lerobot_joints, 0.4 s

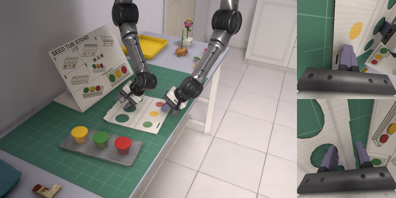R joints 13 -2 -40 45 -20 -87 54, 340 -177 35, -11 -64 -76, -13 -75 65, 44. L joints 11 4 -37 49 62 -53 -11, 335 18 26, -12 -63 -77, -13 -76 64, 0. Torso joints 627. Base. Camera 1368 145 784, -81 -16 -57, -20 98 1
{"right_j1.pos": 12.9, "right_j2.pos": -1.6, "right_j3.pos": -39.5, "right_j4.pos": 44.6, "right_j5.pos": -19.8, "right_j6.pos": -87.1, "right_j7.pos": 53.5, "right_grip.pos": 47, "left_j1.pos": 10.5, "left_j2.pos": 4.2, "left_j3.pos": -36.7, "left_j4.pos": 48.7, "left_j5.pos": 61.7, "left_j6.pos": -52.6, "left_j7.pos": -11.4, "left_grip.pos": 0, "t1.pos": 626.7, "forward.pos": 0.0, "left.pos": 0.0, "turn_left.pos": 0.0}

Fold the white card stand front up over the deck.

{"right_j1.pos": 3.6, "right_j2.pos": 8.7, "right_j3.pos": -35.4, "right_j4.pos": 69.9, "right_j5.pos": -7.9, "right_j6.pos": -84.3, "right_j7.pos": 45.7, "right_grip.pos": 0, "left_j1.pos": 10.5, "left_j2.pos": 4.2, "left_j3.pos": -36.7, "left_j4.pos": 48.5, "left_j5.pos": 61.7, "left_j6.pos": -52.6, "left_j7.pos": -11.5, "left_grip.pos": 1, "t1.pos": 627.1, "forward.pos": -0.3, "left.pos": 0.1, "turn_left.pos": 0.0}
